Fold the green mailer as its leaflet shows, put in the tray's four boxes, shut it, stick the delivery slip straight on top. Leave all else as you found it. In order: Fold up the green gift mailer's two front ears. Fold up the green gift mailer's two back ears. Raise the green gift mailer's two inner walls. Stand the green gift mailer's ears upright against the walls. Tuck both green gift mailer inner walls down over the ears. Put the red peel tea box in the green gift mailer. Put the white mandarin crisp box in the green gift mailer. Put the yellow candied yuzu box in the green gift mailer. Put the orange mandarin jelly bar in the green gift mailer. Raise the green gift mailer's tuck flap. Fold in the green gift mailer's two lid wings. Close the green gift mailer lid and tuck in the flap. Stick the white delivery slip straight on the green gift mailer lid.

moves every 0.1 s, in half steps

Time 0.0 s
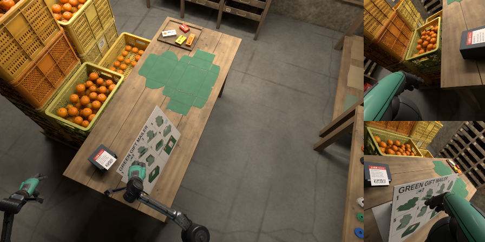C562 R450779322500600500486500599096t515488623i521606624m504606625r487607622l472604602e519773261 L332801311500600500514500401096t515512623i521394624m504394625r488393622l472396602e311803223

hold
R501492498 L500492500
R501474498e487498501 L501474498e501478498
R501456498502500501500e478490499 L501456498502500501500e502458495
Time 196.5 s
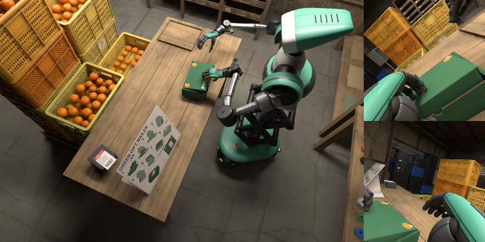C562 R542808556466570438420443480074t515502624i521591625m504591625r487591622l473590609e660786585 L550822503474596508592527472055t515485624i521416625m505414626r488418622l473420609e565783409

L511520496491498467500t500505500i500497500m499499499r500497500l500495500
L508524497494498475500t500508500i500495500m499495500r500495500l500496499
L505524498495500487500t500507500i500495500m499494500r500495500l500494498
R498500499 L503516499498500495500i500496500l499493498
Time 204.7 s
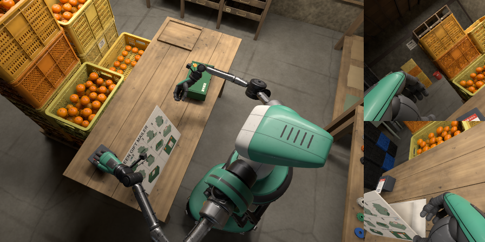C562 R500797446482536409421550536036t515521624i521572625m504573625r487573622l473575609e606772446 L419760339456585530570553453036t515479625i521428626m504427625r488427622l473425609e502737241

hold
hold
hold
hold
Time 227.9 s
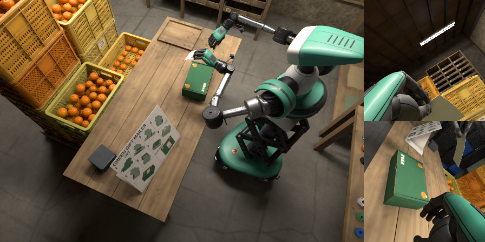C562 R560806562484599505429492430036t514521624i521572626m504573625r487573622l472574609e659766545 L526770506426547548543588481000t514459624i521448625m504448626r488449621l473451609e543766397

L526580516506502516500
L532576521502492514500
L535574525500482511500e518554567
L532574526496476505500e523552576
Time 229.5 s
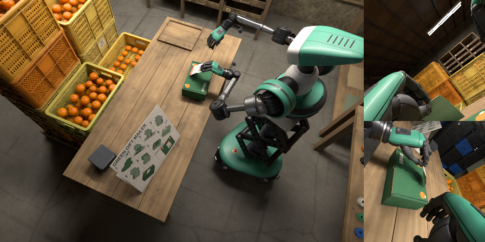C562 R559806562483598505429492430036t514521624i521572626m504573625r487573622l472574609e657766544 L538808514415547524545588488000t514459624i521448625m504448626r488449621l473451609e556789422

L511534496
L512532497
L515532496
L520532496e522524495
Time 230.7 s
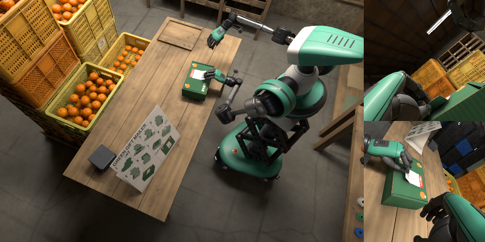C562 R559806562483598505429492430036t514521624i521572626m504573625r487573622l472574609e657766544 L545824512415547524545588488000t514459624i521448625m504448626r487449621l473451609e566800421

hold
hold
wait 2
L496494500496500485500t500495498i500503499m500502499
L491488500492500470500t499500500i500501500m500501500
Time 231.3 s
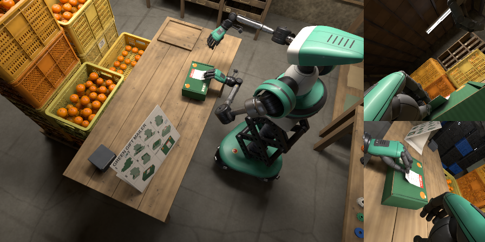C562 R559806562484598505429492430036t514521624i521572626m504573625r487573622l472574609e657766544 L545823512417550523549586487000t514459624i521448625m504448626r487449621l473451609e566799421

L488486501490500465500t500501500i500499500m500499500r500499500l500499500
L488490501490500465500
L488494503490500465500t500501500i500499500m500499500r500499500l500498500
L488496503491500465500t500499500l500499500
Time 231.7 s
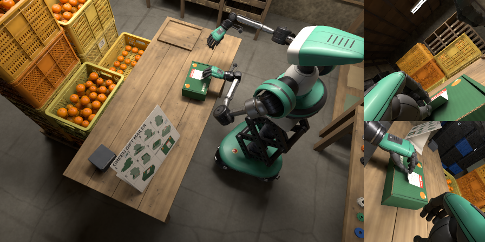C562 R559806562483598505429492430036t514521624i521572626m504573625r487573622l472574609e657766544 L543822513433572519569570481000t515461624i521447625m503447626r487447621l473450609e563798418

L488496501491500465500t499506500i500494500m500494500r500495500l500495500
L488498501490500465500t499505500i500497500m500496500
L488500503490500465500t499511500i500493500m500492500r500491500l499488500e490490502
L488502501490498465500t499507500i500498500m500497499r500497501l500494500e489488504
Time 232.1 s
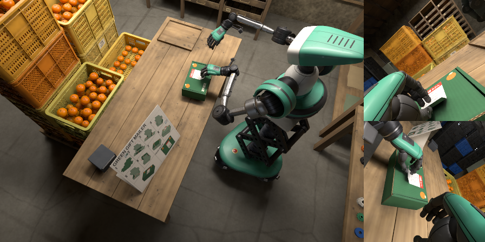C562 R559806562483598505429492430036t514521624i521572626m504573625r487573622l472574609e657766544 L542822513451586514583551477006t515464624i521443625m503443626r487443621l473445609e562796418

L488504501491498465500t500512500i500493500m500493500r500493501l499491500
L490504502491500465500t499507500i500496500m501497500r500497501l500495500
L490504502490500465500t499511500i500492500m501493500r500492500l500492500
L493502501490500465500t499509500l500493500
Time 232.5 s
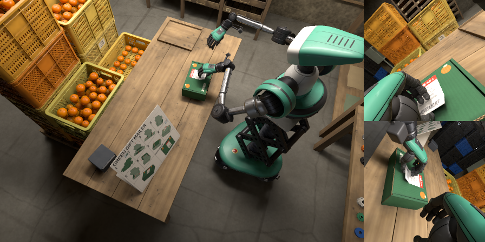C562 R559806562484598505429492430036t514521624i521572626m504573625r487573622l472574609e657766544 L540824513478597506594523474026t515476624i521436625m504435625r487435622l473434609e560795419

L495504502491500465500m500496500
L496506500492500464500t500503500
L496506500490500463500
L496506500491500467500t500503500i500496500m500496500r500497500l500496500
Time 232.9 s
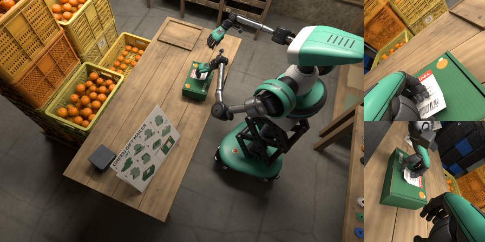C562 R559806562483598505429492430036t514521624i521572626m504573625r487573622l472574609e657766544 L540825513505600499596495473035t515482624i521432625m504432625r487431622l472429609e560794422

L499502502494500480500t500498500
L504504500t500499500i500493500m500494500r500495500l500495500
L507506499i500492500m500494500r500496500l500496500
L507506499t500501500i500492500m500494500r500496500l500496500
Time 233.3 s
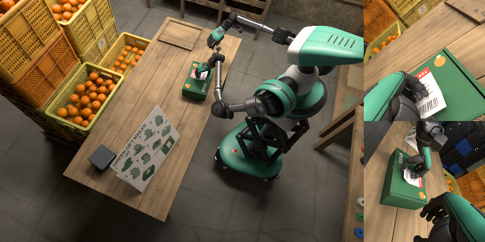C562 R559806562483598505429492430036t514521624i521572626m504573625r487573622l472574609e657766544 L541825513514599496595486473039t515482624i521428625m504427625r487427622l472424609e560793424

L505504498t500503501i500490501m500493501r500496500l500496500
L505504498i501491501m500493501
L505506498t500504500i501489500m500492500r500496500l500496500
L505506498t500502499i501491500l500498500
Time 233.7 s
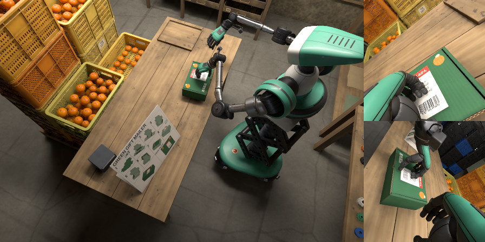C562 R559806562483598505429492430036t514521624i521572626m504573625r487573622l472574609e657766544 L542825513513599496595486473049t515485625i521421625m504420625r487422622l473419609e561793424

L505506498t500504500i501488500m500491500r500495500l500496500
L505506498r500497500
L505506498t500505500i501487500m500492500r500495500l500495500
L503504499t500502500i500491500m500496501r500498500l500498500
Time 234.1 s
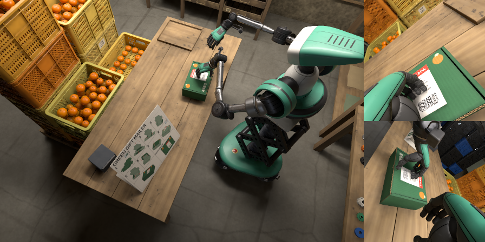C562 R559806562483598505429492430036t514521624i521572626m504573625r487573622l472574609e657766544 L544824513513599497595486473061t515489625i521414625m504412625r487417622l472414609e561794424

L490496502500500504500
L477488507502500510500t500497500i500500501m500501501r500503500l500502500
L462492516505500518500i500505500m500504500l500503500
L456502520505500522500i500509500m500505500r500503500l500503500
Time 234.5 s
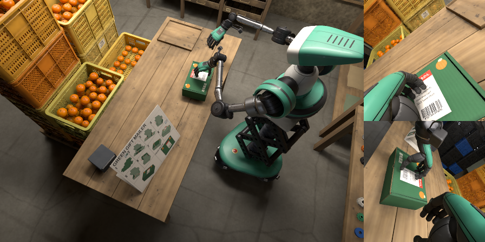C562 R559806562484599505429492430036t514521624i521572626m504573625r487573622l472574609e657766544 L539823514507600498596493473062t515488624i521411626m504412626r487418622l473415610e560793424

L467514514503500517500i500509500m500505500e494494499
L481522507503500508500i500501500m500501500r500498500l500498500
L493518501503500503500t500502500i499500500m500501500
L498510499t500504500i500496500m500498500r500496500l500496500
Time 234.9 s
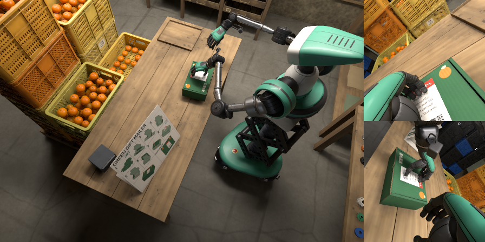C562 R559806562483598505429492430036t514521624i521572626m504573625r487573622l472574609e657766544 L534826517498600501596502473055t515488624i521418625m504417625r487417622l473414610e559792424

L500510500t500505500i500494500m500496500r500496500l500497500
L500510500t500505500i500494500m500495500
Li500494500m500495501
Lt501505500m500496501
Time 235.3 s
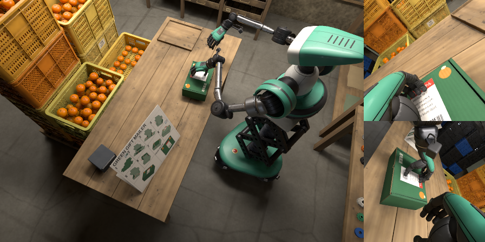C562 R559806562483598505429492430036t514521624i521572626m504573625r487573622l472574609e657766544 L534826517498600501596503473061t514491624i521415625m504415625r487413622l473411609e559792424

Li500496500
Lt501505500i500495500m500494501r500497500l500498499
L501512498t501506500i500495500m500492501l500497499
hold
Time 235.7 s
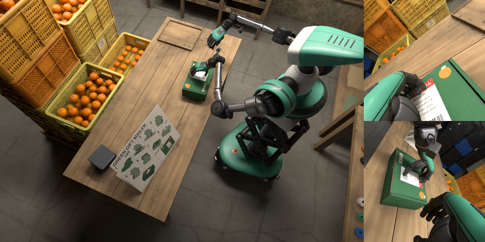C562 R559806562483598505429492430036t514521624i521572626m504573625r487573622l472574609e657766544 L534826517497600501596503473070t515496624i521408625m504414625r487411622l473412609e559792424

Li500501500m500491501
Lt500502500i500503500m500491501
Lt500497500i500502500m500496501
Lt500491501i500503501m500500501
Lt500486501i500505501m500502501
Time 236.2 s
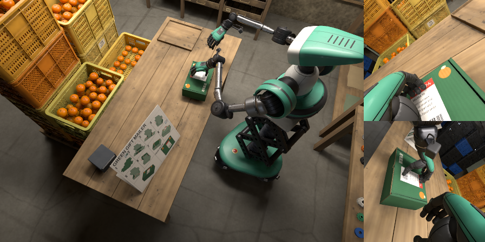C562 R559806562483598505429492430036t514521624i521572626m504573625r487573622l472574609e657766544 L534826517497600501596503473072t516497624i521409625m504412625r487411622l473409608e559792424

Lt500488500
L499508497t500490500
L499482497m500501500
L500452491t500497500i500503500
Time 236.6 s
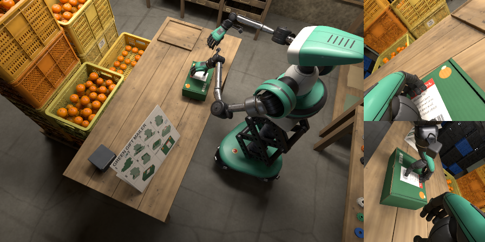C562 R559806562483598505429492430036t514521624i521572626m504573625r487573622l472574609e657766544 L534825517498600501596502473057t516486625i521413626m504414625r487411622l473409608e559792424

L498436466498506499500t500503500i500500499m500499500r500499500
L498442436498512499500t499506499r500501500l500501500
L498448418499516497500t499512499i500494499m500494500r500497500l500497499
L497450411501518498500t500506500i500499500m500499500r500501500l500501500e475476405
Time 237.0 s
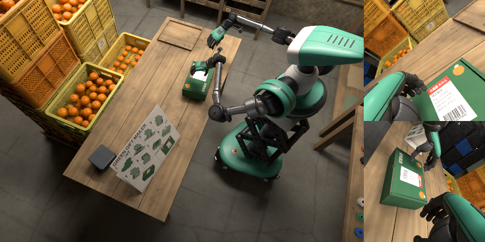C562 R559806562483598505429492430036t514521624i521572626m504573625r487573622l472574609e657766544 L533813505499600501594501466064t515491624i521412625m504412625r487410622l473409608e555789414

L496452408499520497500t500508500i500495500m500495500r500496500l500496499
L496454408499520497500t500505500
L495452410499518497500l500497499
L497454415498516499500
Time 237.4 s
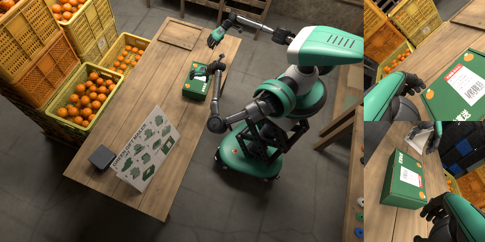C562 R559806562483598505429492430036t514521624i521572626m504573625r487573622l472574609e657766544 L532803486500600501588501453077t515499624i521407625m504407625r487407622l473405607e551782392

L498472446498510499500
L500490480
hold
hold
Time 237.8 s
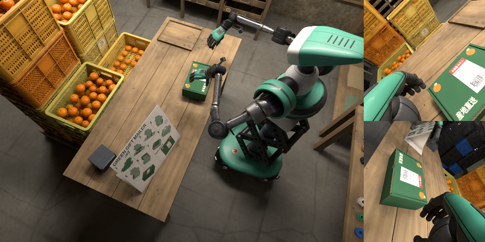C562 R559806562483598505429492430036t514521624i521572626m504573625r487573622l472574609e657766544 L532799479500600500586500449077t515499624i521407625m504407625r487406622l473405607e551777385

hold
hold
hold
hold
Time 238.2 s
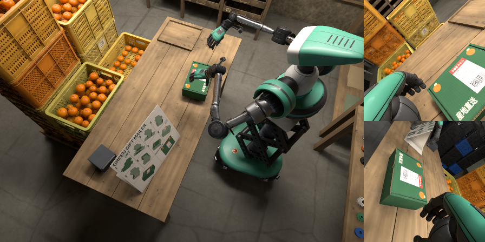C562 R559806562483598505429492430036t514521624i521572626m504573625r487573622l472574609e657766544 L532799479500600500586500450077t515499624i521407625m504407625r487406622l473405607e551777385

hold
hold
hold
hold
